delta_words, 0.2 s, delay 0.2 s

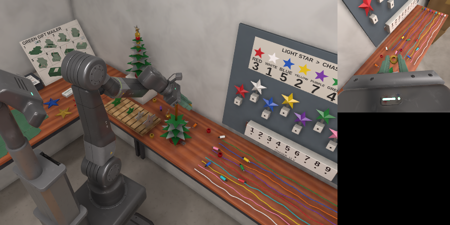R 86 826 940, 73 68 -1, -1 -1 -100, 22. Base. Camera 1112, 0 68 73, 100 0 0

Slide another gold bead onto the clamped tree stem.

R left 53 up 6 away 53 ccw 9 tipleft 2 close 22 B500500500
